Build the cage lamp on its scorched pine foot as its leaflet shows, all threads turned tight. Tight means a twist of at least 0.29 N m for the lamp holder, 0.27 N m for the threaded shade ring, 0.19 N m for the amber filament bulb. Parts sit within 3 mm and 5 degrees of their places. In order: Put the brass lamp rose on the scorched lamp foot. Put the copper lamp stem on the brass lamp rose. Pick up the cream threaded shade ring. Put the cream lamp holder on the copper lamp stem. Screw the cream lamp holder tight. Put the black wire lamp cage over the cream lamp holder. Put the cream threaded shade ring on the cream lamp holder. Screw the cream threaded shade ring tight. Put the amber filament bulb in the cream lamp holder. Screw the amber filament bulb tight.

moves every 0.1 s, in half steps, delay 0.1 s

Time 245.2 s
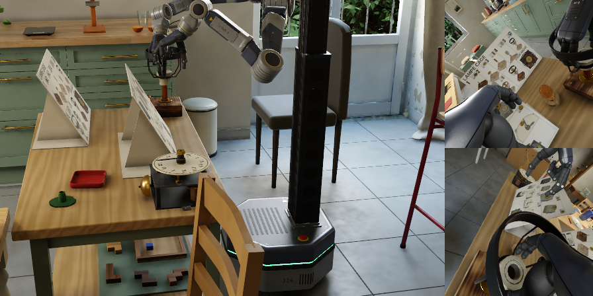C521 R445641845501600501522501402065t515507625i524586625m506586625r490540566l479539559e472587939 L458621785500600500598500478073t515498625i524409626m506409626r490460566l479461559e543615756

R500498502500404502500
R504500501500400502500
R504500501500400500500
R502498500500420500500
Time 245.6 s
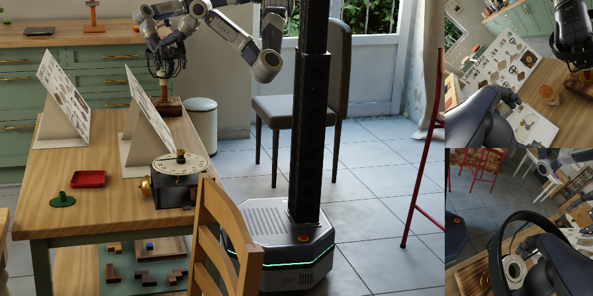C521 R445642845501600500577500436065t515507625i524586625m506586625r490540566l479539559e470588918 L458621785500600500598500478073t515498625i524409626m506409626r490460566l479461559e542615756

R502496500502458502500
R501498504502488502500
hold
hold
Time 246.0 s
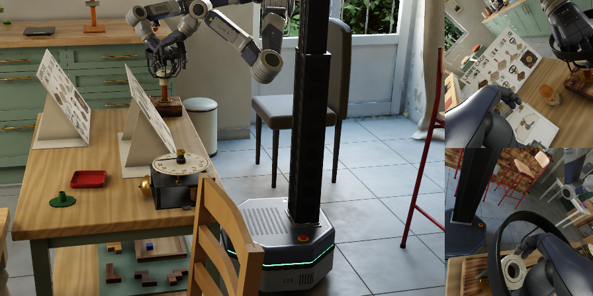C521 R445642845500600500587500451065t515507625i524586625m506586625r490540566l479539559e470586911 L459621785500600500598500478073t515498625i524409626m506409626r490460566l479461559e542615756

hold
R502500500t500503500i500497500m500497500
R502502500t500511500i500489500m500488500
Rt500511500i500488500m500488500
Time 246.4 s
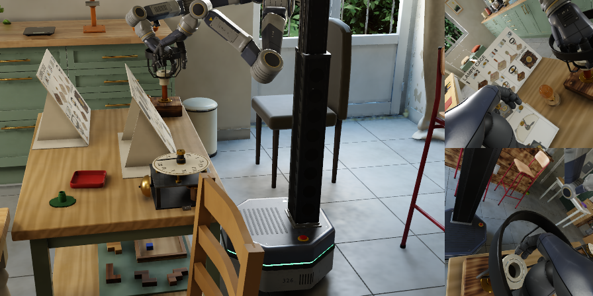C521 R445642844500600500587500451055t515511625i524582626m506581626r490540566l479539559e470586911 L459621785500600500598500478073t515498625i524409626m506409626r490460566l479461559e543615756

Rt500501500i500500499m500500499
R501502504500506500500t500506500i499499500m500500499
R501502504500518500500t501513498i499495499m500496498r500500497l500500497e498500522
R501502504500552500500t501517498i499491500m500492499l501500497
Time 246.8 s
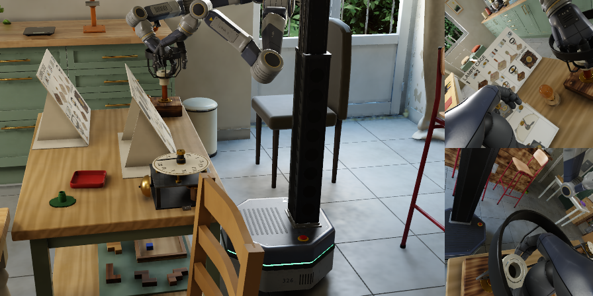C521 R445642844500600501581501442054t515513624i524582625m506581625r490540564l478539558e470586913 L458621785500600500598500478073t515498625i524409626m506409626r490460566l479461559e542615756

R501502504500584502500r500500497e502518600
R501502504500598502500t502518498i499489499m500490499r500500497l501501498
R502502502500602500500l500500498
R502502502500594500500r500500497l500500498e516494578
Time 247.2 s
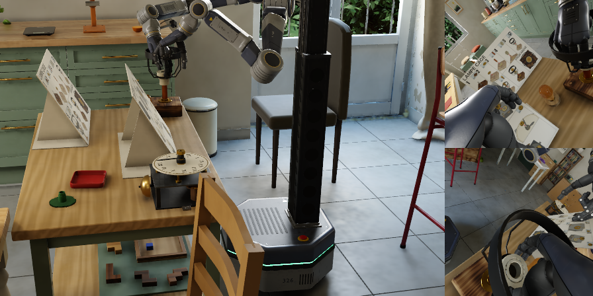C521 R445642845500600501530501404053t515512624i524581625m506580625r490540561l479540555e472590935 L459621785500600500598500478073t515498625i524409626m506409626r490460566l479461559e542615756

R504502503498586500500r500501497l500500498
R504502503498580500500
R504502501500574500500i499491499m500492498r500501498l500501498
R504502501502570500500
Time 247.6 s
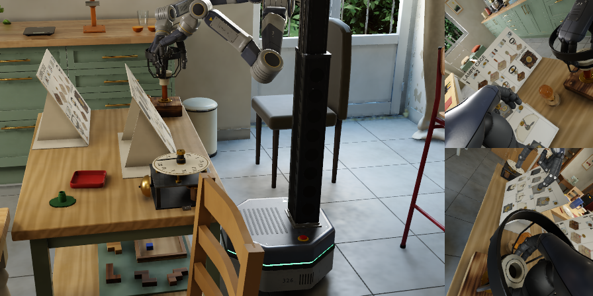C521 R445642845501600500463501407053t514512624i524581625m506580625r490541558l479541553e473584944 L459621785500600500598500478073t515498625i524409626m506409626r490460566l479461559e542615756

R504502501502572500500r500501498l500501498e495486493
R504502499500574500500
R502502498500576502500
R502502498502586502500t505519498r499501499l500501500e487514445
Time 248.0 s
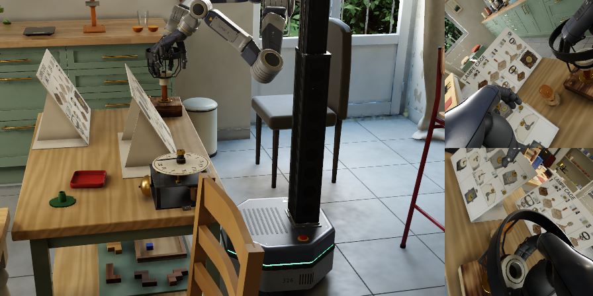C521 R445643845501600500423501436053t513512624i524581625m506580625r490542556l478541551e472583941 L459621785500600500598500478073t515498625i524409626m506409626r490460566l479461559e542615756

R502502498502596500500e484512422
R502502498500602500500
R501500496502604502500e493514397
R501500496502602500500
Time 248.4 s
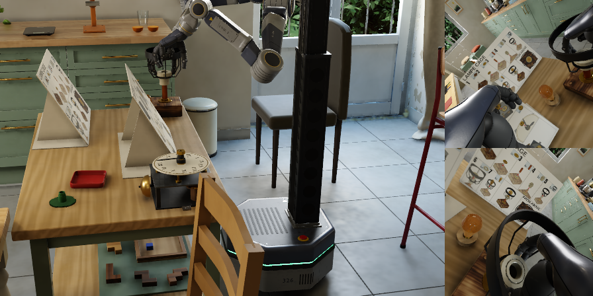C521 R446643845501600499400501506054t514512625i524580625m506579625r490543556l478542551e469586923 L459621785500600500598500478073t515498625i524409626m506409626r490460566l479461559e542615756

R501500496502602500500e509516396
R500502498502604500500
R500502498502604500500t507519497e520508404
R500502498502602500500e519484410
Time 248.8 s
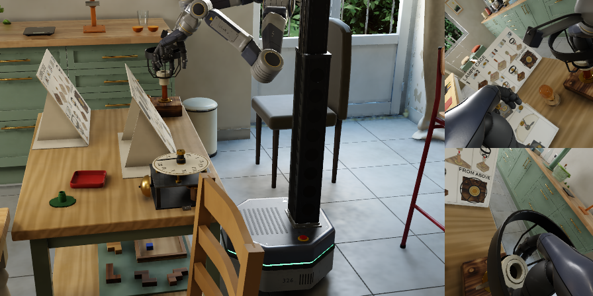C521 R446643845501600499433501575053t513512624i524580625m506580625r490543556l478542551e472589902 L459621785500600500598500478073t515498625i524409626m506409626r490460566l479461559e542615756

R498500498502598500500e519468420
R498500500500564500500
hold
R500500500500504500500
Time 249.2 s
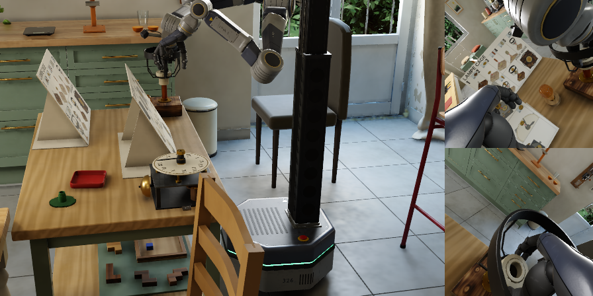C521 R446643845500600499475501597053t515513624i524581625m506580625r490543556l478542551e475585892 L459621785500600500598500478073t515498625i524409626m506409626r490460566l479461559e542615756

hold
hold
Rt504515498i499492499m500493499e500492498
R500498502500496500500t501505500i500497500m500497500
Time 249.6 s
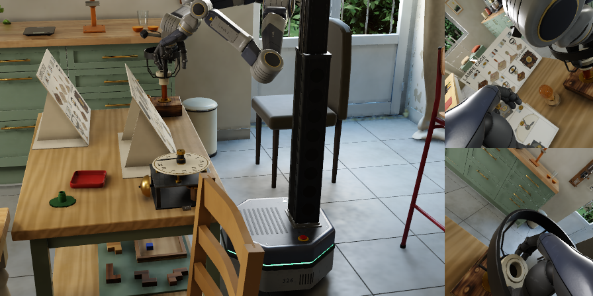C521 R446643845500600500475500597054t515512624i523582625m506580625r490543556l478542551e475585891 L459621785500600500598500478073t515498625i524409626m506409626r490460566l479461559e542615756

R500496502500484500500t500499500i500501500m500501500
R498494500500466500500t500498500i500502500m500502500
R498494502500438502500t500497500i500503500m500503500e483486540
R502496502500412500500t500496500i500504500m500503500
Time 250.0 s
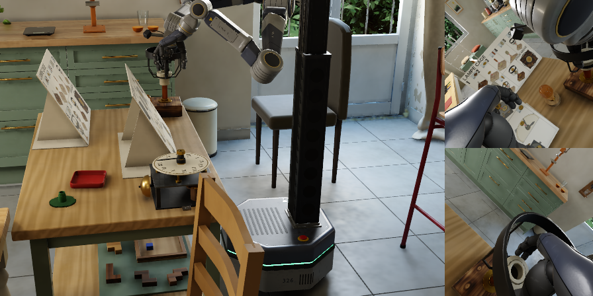C521 R445642844499600499450500587059t515510624i524584625m506583625r490543556l478542551e472583897 L458621785500600500598500478073t515498625i524409626m506409626r490460566l479461559e542615756

R504498503500402500500t500497500e478476571
R504498503500402500500t500498500i500501500r500499502l500499501
R503498505500402500500r500499504l501498503
R502498502500402500500m500501500l501498506e493480594
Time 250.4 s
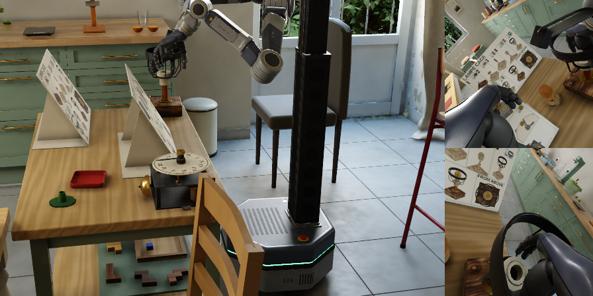C521 R445642845500600500402500519064t515507624i524586625m506585625r490542559l478540553e468579915 L459621785500600500598500478073t515498625i524409626m506409626r490460566l479461559e542615756

R502498502500402498500r500499506l500499504
R502498502500402498500l500500502e505480590
R502498502498404500500t500501500r500499504l500500502
R502498502498406500500r500499503e514486575
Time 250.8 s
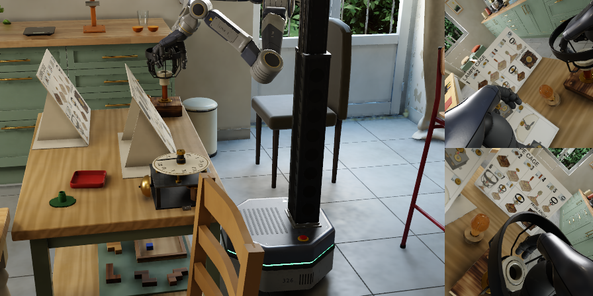C521 R446642845501600501411501455065t515507624i524586625m506586625r490541564l478540557e469574934 L459621785500600500598500478073t515498625i524409626m506409626r490460566l479461559e542616756

R502498502498418500500r500500502e510472550
R500498502498430500500l501500501
R498498500498436498500r500500501
R498498500498438498500
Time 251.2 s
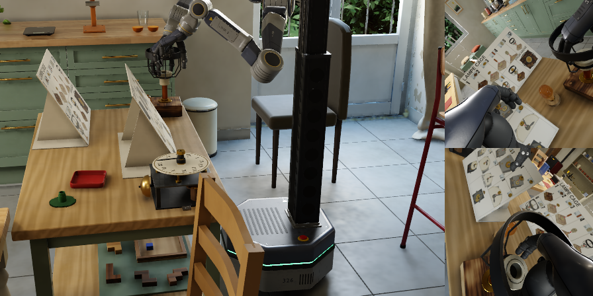C521 R446642845501600501450501413064t515507624i524586625m506586625r490540566l479540559e471571942 L459621785500600500598500478073t515498625i524409626m506409626r490460566l479461559e543615756

R498496502498438500500l500499501
R500498502498438500500
R502498500500432500500e505582483
R502498500500422502500e503590458
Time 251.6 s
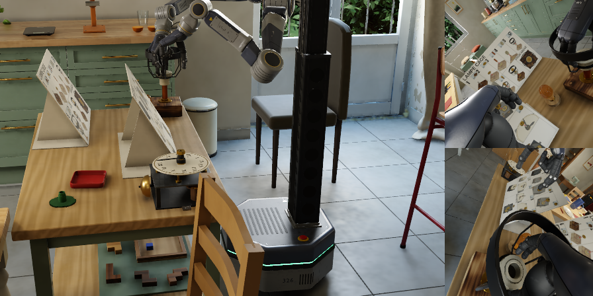C521 R445642845501600501496501400064t515507624i524586625m506586625r490540566l478539559e472583942 L459621785500600500598500478073t515498625i524409626m506409626r490460566l479461559e543615756

R502502502500412500500
R502502502500406500500
R502500500500402500500
R504498501500400502500
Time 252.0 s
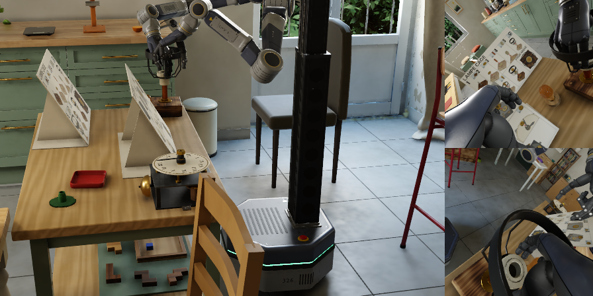C521 R445642845501600501562500421064t515507624i524586625m506586625r490540566l478539559e470590925 L458621785500600500598500478073t515498625i524409626m506409626r490460566l479461559e543615756

R504496501500416502500
R502496502502454500500e501476435
hold
hold
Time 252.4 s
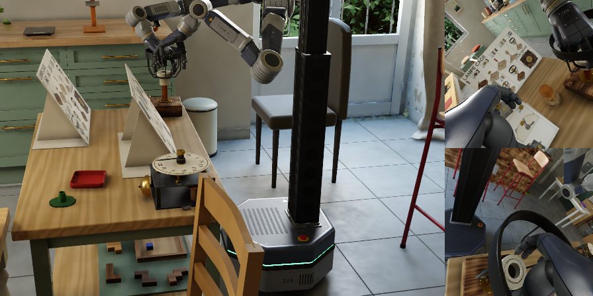C521 R445642844500600501587500451064t515507624i524586625m506586625r490540566l478539559e470586911 L459621785500600500598500478073t515498625i524409626m506409626r490460566l479461559e542615756

hold
hold
R502502500t500503500i500497500m500498500
Rt500511500i500488500m500489500
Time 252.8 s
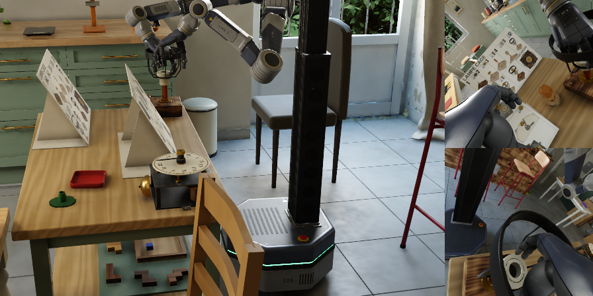C521 R445642845500600501587500451063t515508624i524586625m506586625r490540566l478539559e470586911 L459621785500600500598500478073t515498625i524409626m506409626r490460566l479461559e542615756

R504502503t500512500i500488500m500488500
Rt500502500i500499500m500501500
R501502506500506502500t501514499i499496500m500498499r500500498l501501499
R499504504500518500500t502526496i499490499m500492498r500500497l501500497
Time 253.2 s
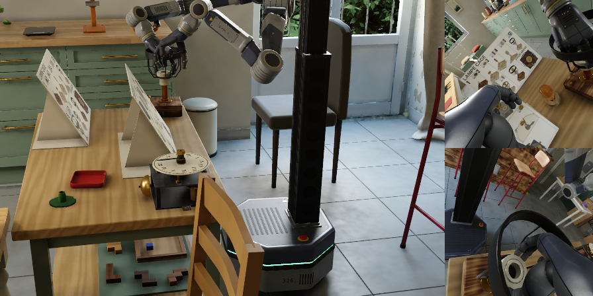C521 R445642844500600501586501448054t514513624i524583625m506582625r490540565l479539559e470586912 L459621785500600500598500478073t515498625i524409626m506409626r490460566l479461559e542615756

R501506504500550500500t503531493i498484498m500486496l501500497
R502506502500584502500t503529494m500486497r500500497l501500497e506526600
R502508502500600502500t503531492i498481497m500484496r500500497
R502508502498602500500r500500497l500500498e518516598
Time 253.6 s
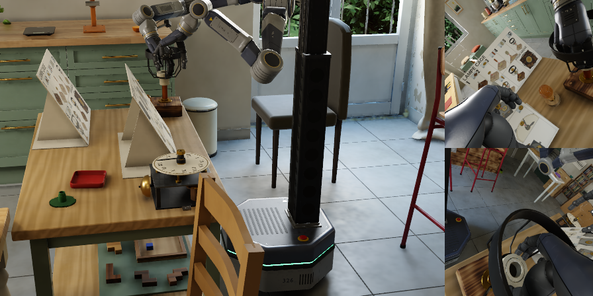C521 R445642845500600502548502412053t515514624i524582625m506581625r490540562l479539556e471590930 L459621785500600500598500478073t515498625i524409626m506409626r490460566l479461559e542615756

R502508502498594500500r500500497l500500498e517500580
R502508502498586500500e513486559
R502508500500582500500t503532493m500485497r500501497l500501498
R502508500500576500500e503484521
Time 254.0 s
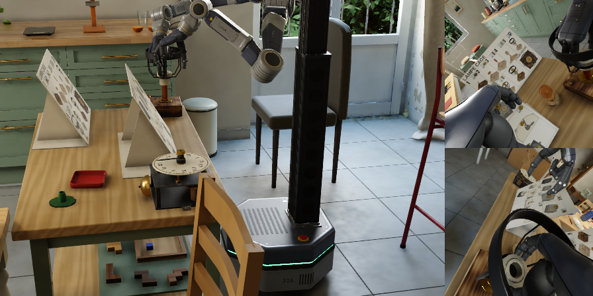C521 R445643845501600501482501402053t515513624i524581625m506580624r490540559l479540553e473587943 L459621785500600500598500478073t515498625i524409626m506409626r490460566l479461559e543615756

R502508500500572500500e501494508
R502508500500572500500i498484498m500487497r500501499l500501499
R502508500500574500500
R502508500500576500500
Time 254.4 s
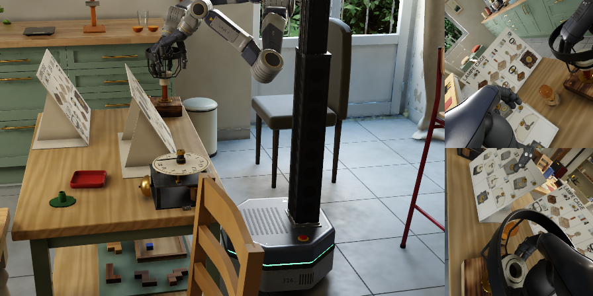C521 R446643845501600500428501430053t514513624i524581625m506580625r490541557l478541552e473586943 L459621785500600500598500478073t515498625i524409626m506409626r490460566l479461559e542615756

R502508498500586500500t504534492r500501499l500501499e489516445
R500508498500598500500e486516423
R500508498500602502500e489518407
R500506498502604502500t506534492r499501499e495518398
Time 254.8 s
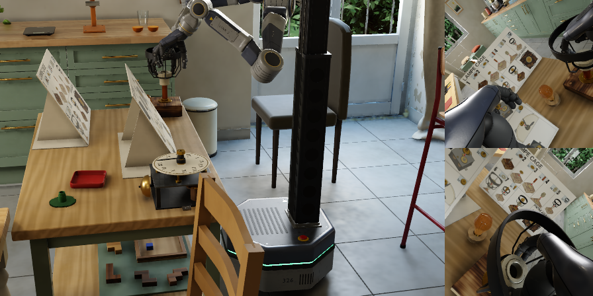C521 R446643845501600499401501486053t513513624i524580625m506580624r490542556l478542551e470589928 L459621786500600500598500478073t515498625i524409626m506409626r490460566l479461559e542615756

R498506498502604500500
R498506498502604500500e509516394
R498506500500604500500
R498506500500602502500
